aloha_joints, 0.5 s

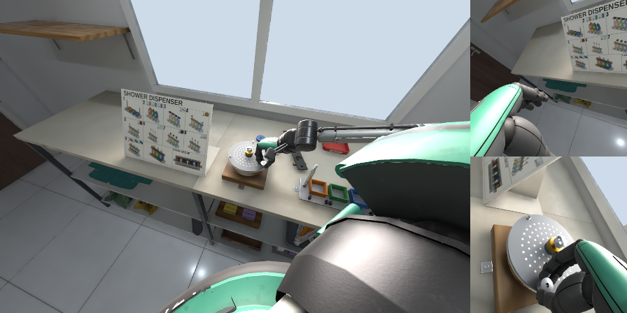R joints 77 103 -100 135 45 -41 49, 353 -348 110, 0 0 -100, 100 4 0, 13, tips 16 33 124, 23 60 126, 5 62 126, -10 42 56, -22 42 51. L joints 89 66 -52 132 79 -100 60, 380 196 391, 0 0 -100, -100 0 0, 96, tips 15 12 123, 21 -106 124, 4 -106 125, -13 -107 122, -28 -104 102. Torso joints 357. Base. Head -32 45. Camera 82 -44 556, 58 -37 -72, -53 -85 2
[1.549, 1.151, -0.912, 2.312, 1.377, -1.752, 1.053, 1.00, 0.015, 0.012, 0.123, 0.021, -0.106, 0.124, 0.004, -0.106, 0.125, -0.013, -0.107, 0.122, -0.028, -0.104, 0.102, 1.338, 1.802, -1.752, 2.348, 0.794, -0.717, 0.848, 0.13, 0.016, 0.033, 0.124, 0.023, 0.060, 0.126, 0.005, 0.062, 0.126, -0.010, 0.042, 0.056, -0.022, 0.042, 0.051, 0.357, 0.000, 0.000, 0.000, -0.557, 0.785]

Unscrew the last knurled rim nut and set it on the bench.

[1.550, 1.149, -0.913, 2.312, 1.376, -1.753, 1.055, 1.00, 0.015, 0.012, 0.123, 0.021, -0.106, 0.124, 0.004, -0.106, 0.125, -0.013, -0.107, 0.122, -0.028, -0.104, 0.102, 1.251, 1.763, -1.622, 2.101, 1.817, -0.628, -0.633, 0.00, 0.017, 0.053, 0.117, 0.022, 0.051, 0.122, 0.005, 0.051, 0.121, -0.010, 0.043, 0.056, -0.021, 0.042, 0.051, 0.357, 0.000, 0.000, 0.000, -0.557, 0.784]
